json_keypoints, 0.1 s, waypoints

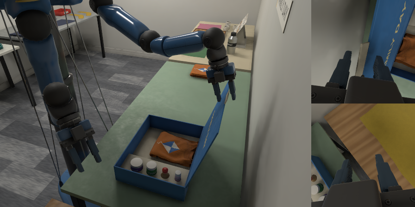R 431 -469 351, 55 -29 -79, -46 -89 0, 46. L 762 -47 413, 34 -7 -94, -94 -2 -34, 43. Base. Camera 799 -843 881, -32 77 -55, 93 37 -1
{"right": {"points": [365.1, -435.1, 445.5, 446.3, -440.2, 351.3, 415.9, -498.5, 351.3]}, "left": {"points": [720.6, -39.7, 525.8, 732.1, -48.1, 402.5, 791.4, -46.9, 424.2]}, "base": [0.0, 0.0, 0.000]}

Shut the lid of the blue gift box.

{"right": {"points": [364.7, -436.0, 445.6, 445.8, -440.0, 351.3, 416.3, -498.7, 351.3]}, "left": {"points": [723.7, -41.2, 509.8, 735.4, -49.6, 386.6, 794.7, -47.7, 408.3]}, "base": [0.2, 0.3, 0.000]}
